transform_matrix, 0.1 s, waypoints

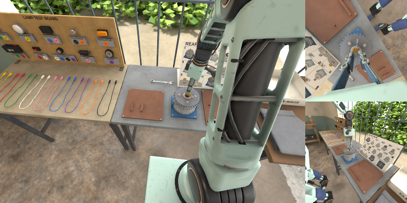R 468 -6 171, 0 1 -100, -92 38 0, 18. Base. Camera -9 142 712, 57 6 -82, 11 -99 0
matrix: -0.384 -0.923 0.003 0.468 -0.923 0.384 0.007 -0.006 -0.007 0.000 -1.000 0.171; gripper: 0.018
base: 0.000 0.000 0.000

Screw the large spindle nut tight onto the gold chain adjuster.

matrix: -0.897 -0.441 0.004 0.468 -0.441 0.897 0.005 -0.004 -0.005 0.003 -1.000 0.169; gripper: 0.016
